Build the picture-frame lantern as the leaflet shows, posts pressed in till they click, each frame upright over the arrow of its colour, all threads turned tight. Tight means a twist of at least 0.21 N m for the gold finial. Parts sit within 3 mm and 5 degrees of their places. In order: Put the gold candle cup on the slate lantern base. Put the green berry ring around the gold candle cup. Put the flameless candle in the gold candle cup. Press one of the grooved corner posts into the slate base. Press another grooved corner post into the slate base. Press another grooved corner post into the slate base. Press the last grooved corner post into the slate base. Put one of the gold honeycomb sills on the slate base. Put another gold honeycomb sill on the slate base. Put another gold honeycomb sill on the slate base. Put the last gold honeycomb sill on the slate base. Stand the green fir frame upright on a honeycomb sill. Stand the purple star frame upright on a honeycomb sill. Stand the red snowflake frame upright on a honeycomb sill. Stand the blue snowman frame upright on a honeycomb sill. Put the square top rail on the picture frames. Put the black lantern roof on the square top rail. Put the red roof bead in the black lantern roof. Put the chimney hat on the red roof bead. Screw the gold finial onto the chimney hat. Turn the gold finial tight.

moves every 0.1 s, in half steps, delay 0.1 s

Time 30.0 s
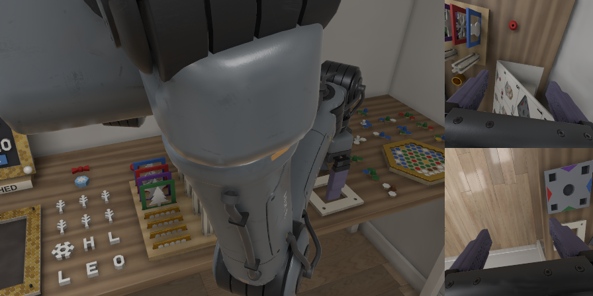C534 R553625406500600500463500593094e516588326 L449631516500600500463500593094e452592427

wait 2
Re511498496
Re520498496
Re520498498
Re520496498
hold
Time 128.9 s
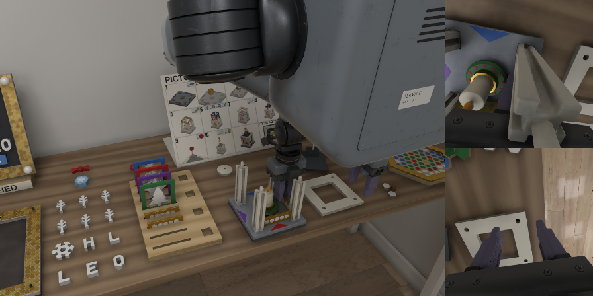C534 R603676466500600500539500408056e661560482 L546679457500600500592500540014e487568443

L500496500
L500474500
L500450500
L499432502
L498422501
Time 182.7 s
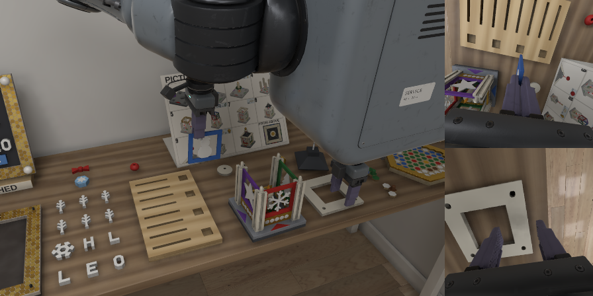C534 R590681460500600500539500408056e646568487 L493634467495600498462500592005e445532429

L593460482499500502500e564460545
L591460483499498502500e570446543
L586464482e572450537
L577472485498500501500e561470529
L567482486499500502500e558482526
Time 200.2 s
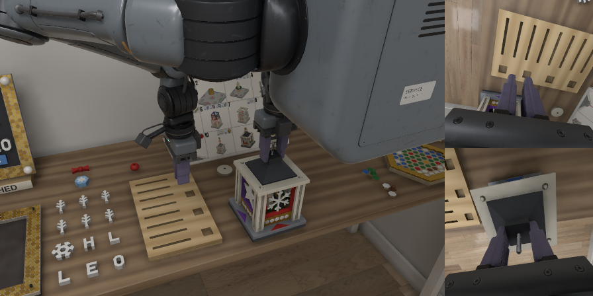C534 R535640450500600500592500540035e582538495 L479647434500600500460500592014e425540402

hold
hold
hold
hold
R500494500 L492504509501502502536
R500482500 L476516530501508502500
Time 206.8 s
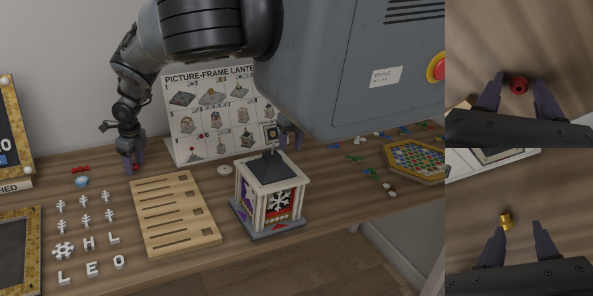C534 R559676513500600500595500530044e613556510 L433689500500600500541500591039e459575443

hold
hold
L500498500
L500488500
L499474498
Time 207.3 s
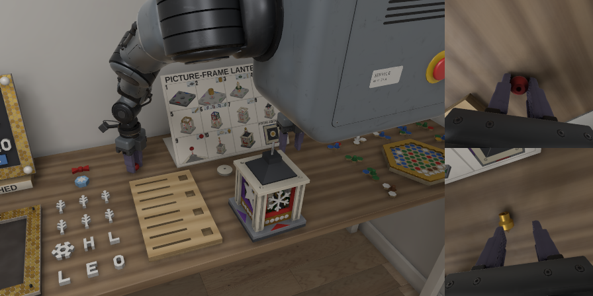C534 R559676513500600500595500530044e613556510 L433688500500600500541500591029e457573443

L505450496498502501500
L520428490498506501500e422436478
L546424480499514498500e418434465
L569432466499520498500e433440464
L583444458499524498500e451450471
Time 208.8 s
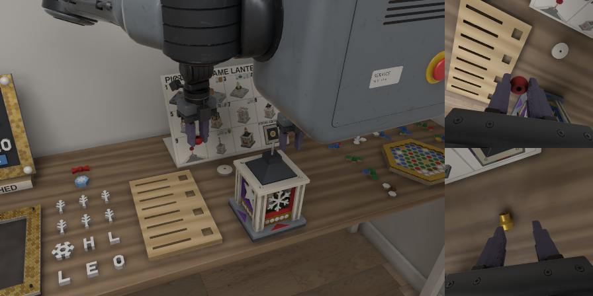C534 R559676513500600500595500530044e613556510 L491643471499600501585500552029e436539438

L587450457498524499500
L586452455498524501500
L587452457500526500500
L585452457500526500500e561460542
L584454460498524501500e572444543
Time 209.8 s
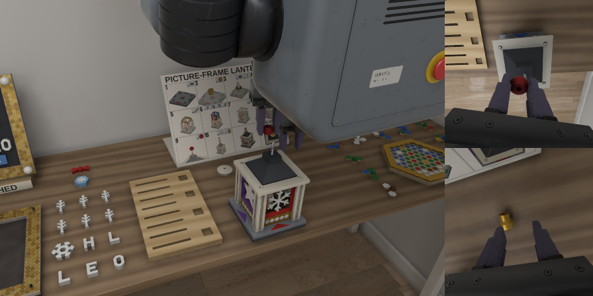C534 R559676513500600500595500530044e613556510 L532623451499600500599501513029e465523456

L513514494499504498500
L504510499500502500500
L502504499
hold
hold
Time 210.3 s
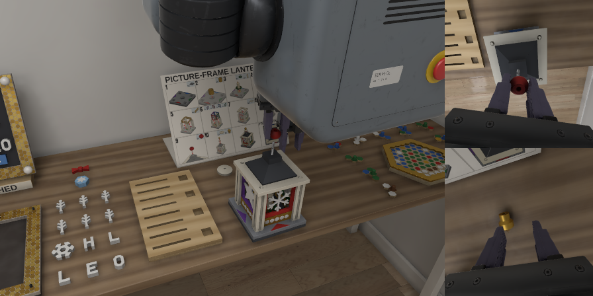C534 R559676513500600500595500530044e613556510 L535624450500600500599500510029e469524457

hold
L498504501
L496508501
L496510501
L498510501
L500512500
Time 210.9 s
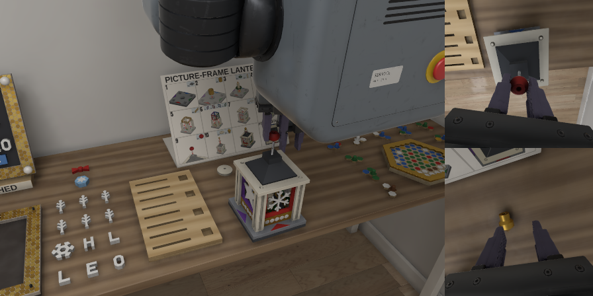C534 R559676513500600500595500530044e613556510 L535626450500600500599500510029e469526457

L500512500
L500510500
L500512500
L500512500
L500510500
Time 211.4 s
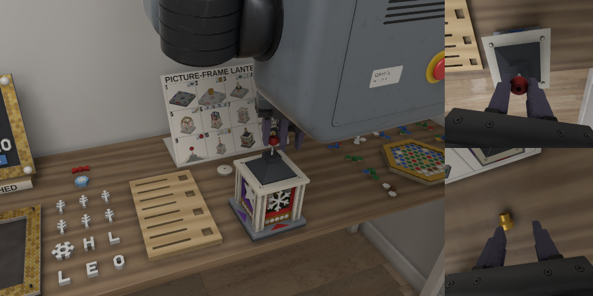C534 R559676513500600500595500530044e613556510 L535630450500600500599500510029e470528458

L500510500
L500512500
L500512500
L500512500
L500510500
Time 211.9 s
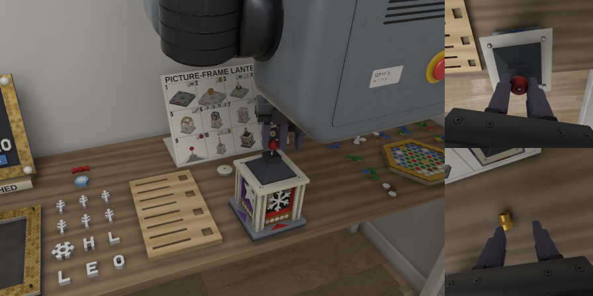C534 R559676513500600500595500530044e613556510 L535633450500600500599500510029e470531458

L500510500
L500512500
L500512500
L500510500
L500508500
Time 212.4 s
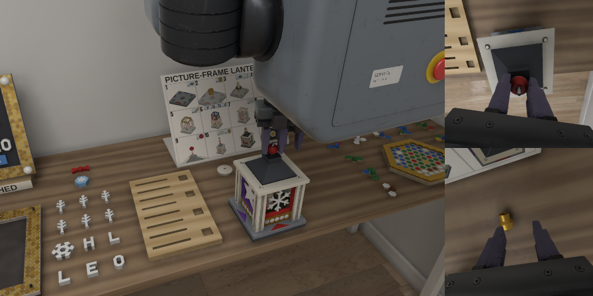C534 R559676513500600500595500530044e613556510 L535636450500600500599500510029e470533458

L500506500
hold
hold
hold
L500500500500500500514
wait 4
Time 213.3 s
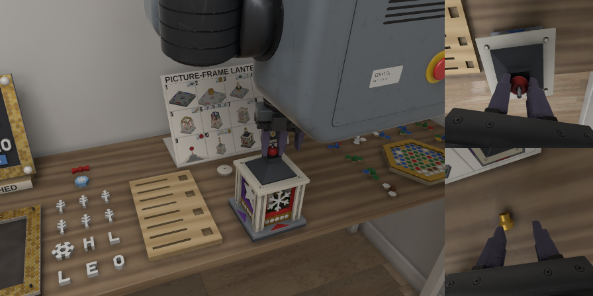C534 R559676513500600500595500530044e613556510 L535637450500600500599500510029e470533458

hold
hold
hold
L500488500
L500468500
L493460512500496500528
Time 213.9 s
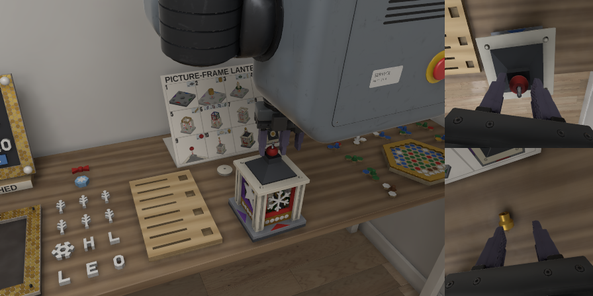C534 R559676513500600500595500530044e613556510 L535635450500600500599500510043e470531458

L481466533500490500500
L471490555500484500500
L461524571500480500500e467506489
L458552574500478500500e477522492
L457566572500478500500
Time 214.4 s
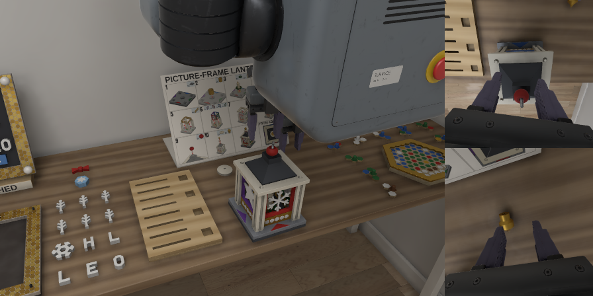C534 R559676513500600500595500530044e613556510 L527633463500600500597500523069e463530455

L462572566500480500500
L464574566502480499500
L465576563502480499500
L464576561501482502500
L464576561501482502500
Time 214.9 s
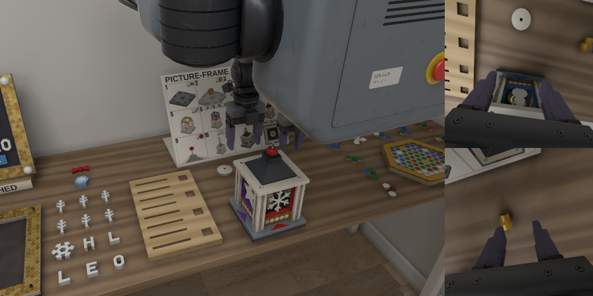C534 R559676513500600500595500530044e613556510 L517652480500600500591500540071e461541455

L466574561502482499500
L469570556502484499500
L473562550502486499500
L481552539502488499500
L484544528500490500500
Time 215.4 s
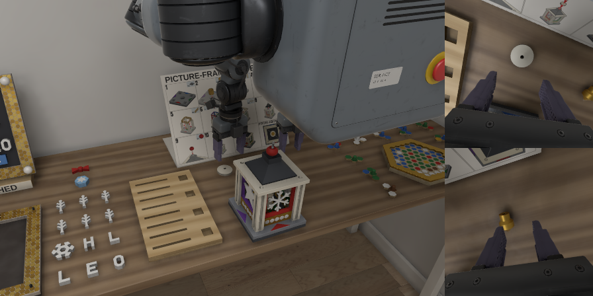C534 R559676513500600500595500530044e613556510 L508673497500600500583500555071e469558455

L491536517
L496526507
L501516502
hold
L500502500
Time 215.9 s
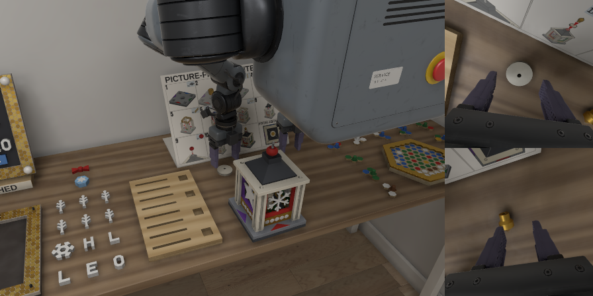C534 R559676513500600500595500530044e613556510 L506681500500600499581500558071e473563455

hold
hold
hold
L500516500502498499500
L500532500
L500534500
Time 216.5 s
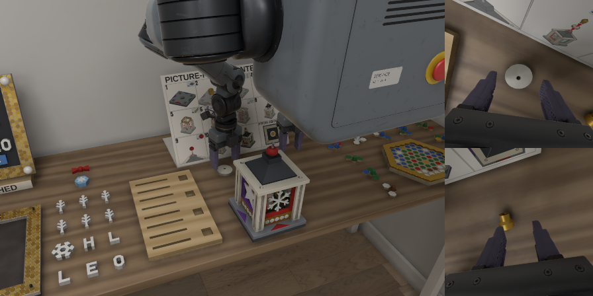C534 R559676513500600500595500530044e613556510 L506684500500600500581500559071e474565454

L501526502
L500518500
L499510498
L500506500
Le501508496
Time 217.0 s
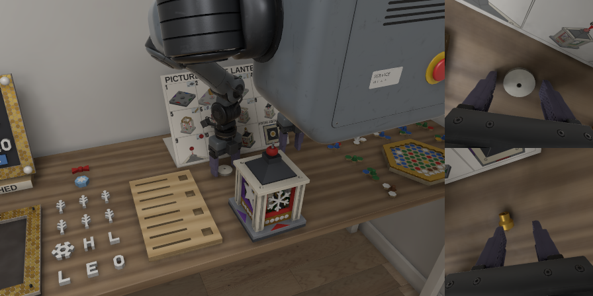C534 R559676513500600500595500530044e613556510 L506689500500600500581500559071e476569453

hold
L500500500500500500470
L500500500
hold
hold
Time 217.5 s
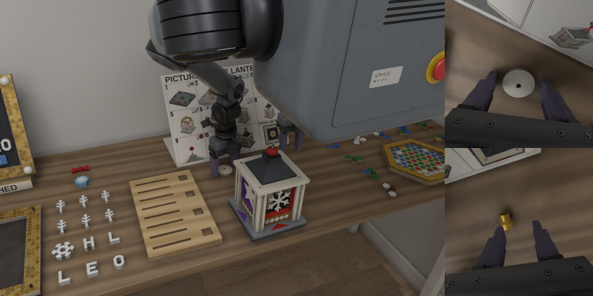C534 R559676513500600500595500530044e613556510 L506689500500600500581500559061e476570453

hold
hold
R498500499 L500498500
R486502494 L500488500
R472502490 L500474500501500502490
R470506490 L499450496
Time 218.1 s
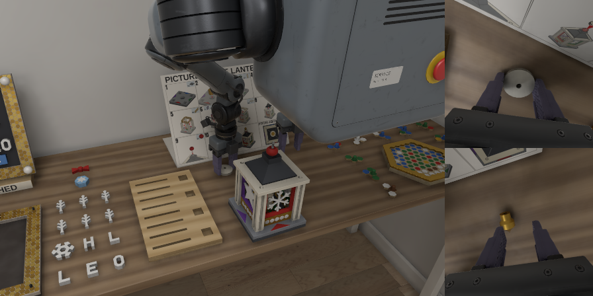C534 R557676512500600500595500530044e611556510 L506687500500600501581500559048e474568453

R479510494 L505430488
R488512495 L515420474
R496512499 L527418458
L532420446498500499500
R499502498 L534422441
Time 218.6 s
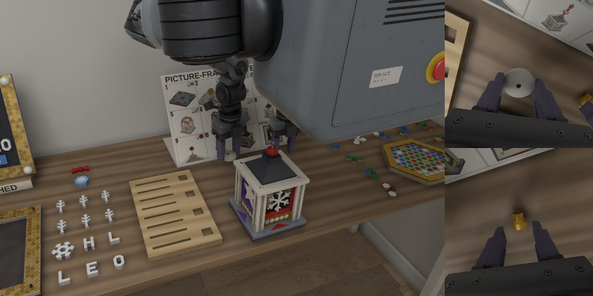C534 R553679511500600500595500530044e607559509 L509669494499600501581500559048e465557454

L534424439e479456500
L534426439e486454502
L534426441
L534426441
L534426441
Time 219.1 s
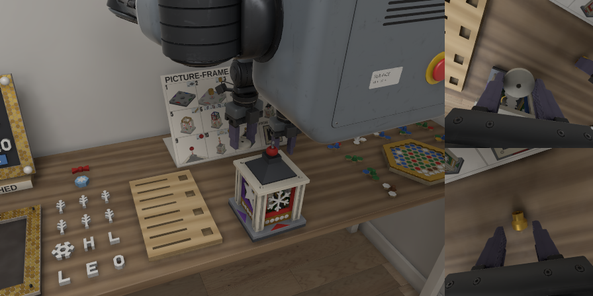C534 R553679511500600500595500530044e607559509 L520646476500600501581500559048e458543453

L536426441e514438510
L534428441e520426511
L532432442e528424508
L531450444e531444507
L530466447
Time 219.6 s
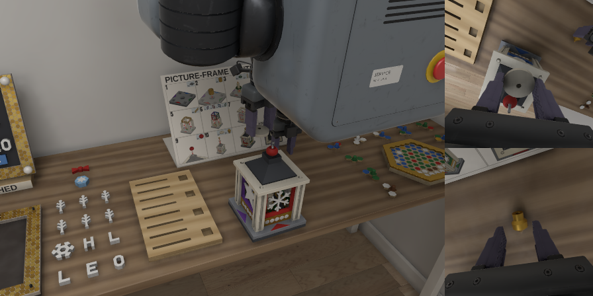C534 R553679511500600500595500530044e607559509 L529626460500600501581500559048e464525455

L527482452
L524496461e528486508
L516506476e527482506
L507512489e520488504
L501510498
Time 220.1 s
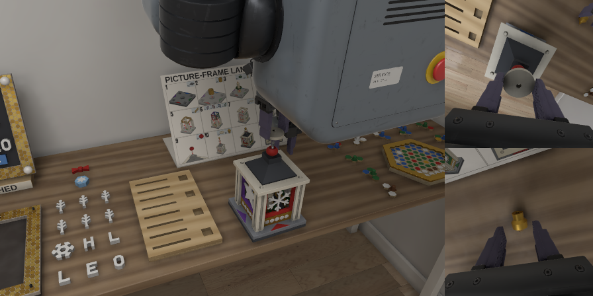C534 R553679511500600500595500530044e607559509 L535624450500600500581500559048e470522457

L500504500
hold
hold
L500502500
L500508500
L500510500
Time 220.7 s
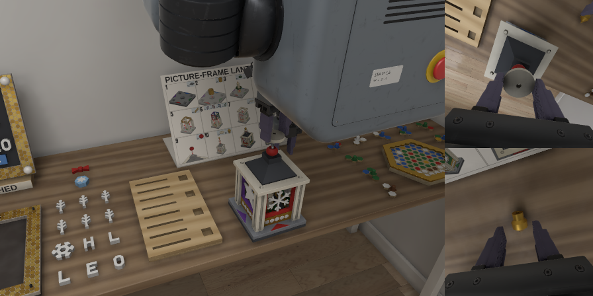C534 R553679511500600500595500530044e607559509 L535625450500600500581500559048e470522457

L500510500
L500510500
L500512500
L500512500
L500512500
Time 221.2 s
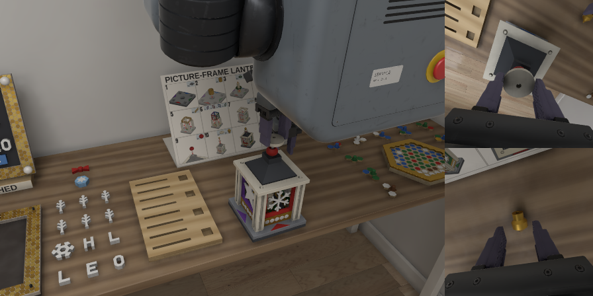C534 R553679511500600500595500530044e607559509 L535628450500600500581500559048e471524458

L500510500
L500510500
L500510500
L500510500
L498508501
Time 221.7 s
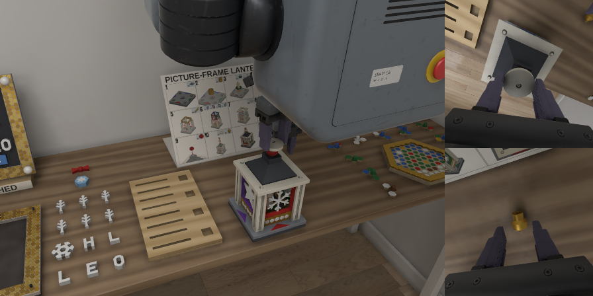C534 R553679511500600500595500530044e607559509 L535631450500600500581500559048e471527458

hold
L500502500
hold
hold
R502520499
R504538499500502500500
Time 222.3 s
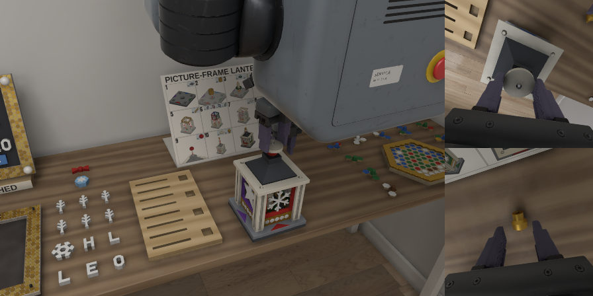C534 R553680511500600500595500530044e607560509 L535632450500600500581500559048e471527458

R504540499
R502532501
R500522500
R499514498500500500474 L500500500500500500514
hold
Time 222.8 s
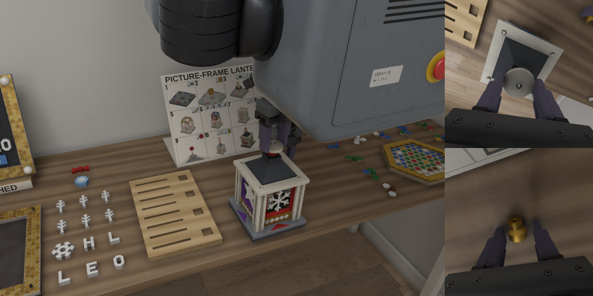C534 R553688511500600500596500529044e605565507 L535632450500600500581500559048e471527458

hold
hold
hold
hold
L500498500
R500488500 L500486500
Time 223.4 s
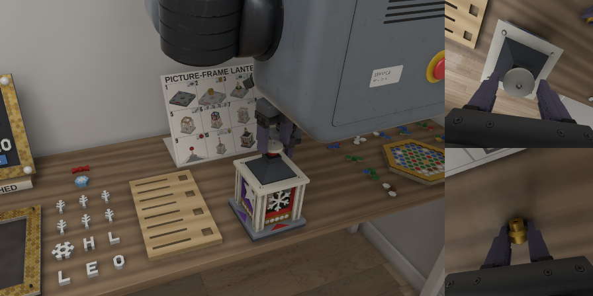C534 R553689511500600500596500529029e605565507 L535632450500600500581500559062e471527458

R500474500 L500472500500498500488
R498450499500506500500 L500460500500484500500
R496430489500514500500 L500454500500468500500
R494422473500532500500e524462511 L500462500500452500500
R491426457500552500500e519470509 L500472500500440500500e494486495
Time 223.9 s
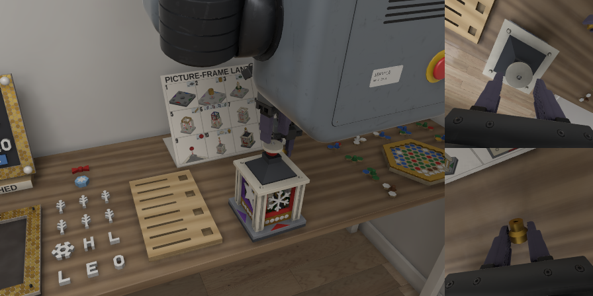C534 R553676509500600501598500521029e610557509 L535622450500600500570500572050e469522457

R489432449498562499500 L500476500500434500500e501484496
R488438447498566499500 L500476500500434500500e505466494
R485440446498566501500 L500476500500434500500e502464493
R485440444495566504500 L500478500498434501500e496480495
R485442446488566508500 L502478499498434501500
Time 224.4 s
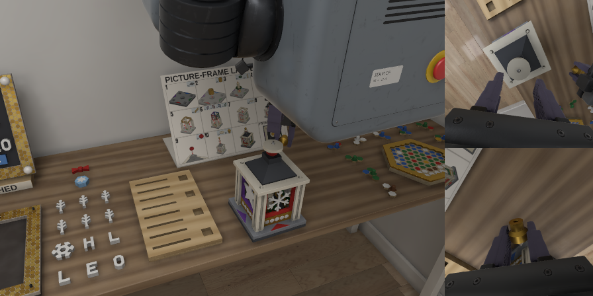C534 R549658495499600499592501462029e614554510 L535616450500600501514499599050e469515455

R484444448481562514500 L501476502500434500500e500480494
R482446447475558522500 L500476500500434500500e499462490
R477446446471552530500 L500476500500434500500e500474492
R477444444468544539500 L502478499500436500500e494490495
R475440445468536547500 L502480499500440500500e491494497
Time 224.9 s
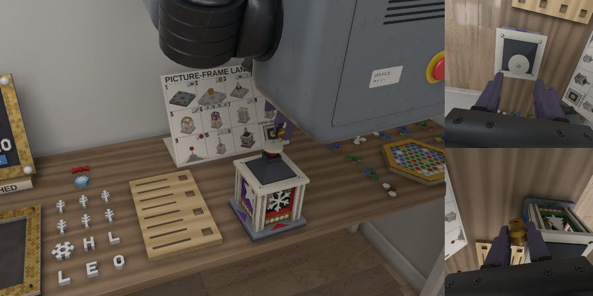C534 R544642480475595484558502419029e633554506 L535609450500600500452500588050e468509453

R475436445468528554500 L500482500500446500500
R473434446470520557500 L500482500500452500500
R475438445471510561500 L500486500500462500500
R475446445471504563500 L500490500500470500500
R478460448473502563500 L500494500500478500500e503490497
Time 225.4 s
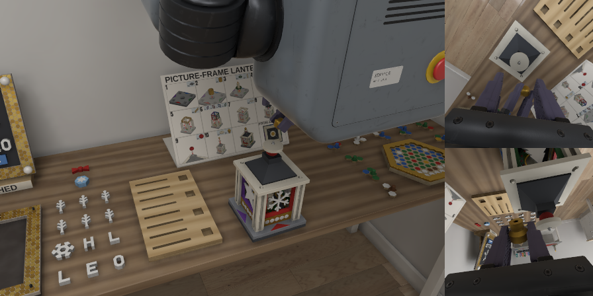C534 R538626465432567470540500409029e657557494 L535604450500600500420500560050e467509453

R480474450476500560500 L500496500500486500500e505482494
R487484456481500554500
R490488461483500547500e493540485
R493490469485502538500 L500500500500500500500
R492494475488500529500
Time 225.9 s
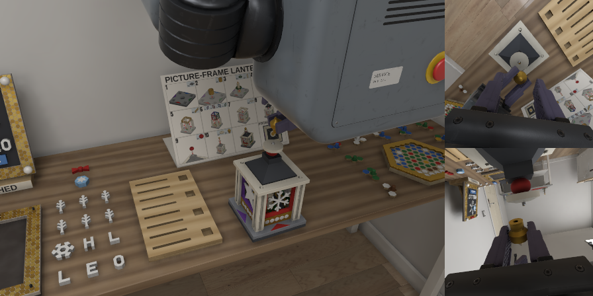C534 R533618452409513460540500408029e662569484 L535603450500600500413500550050e467506452

R495506485493500517500 L500500500
R498514492496500507500
hold
hold
R500500500500500500500
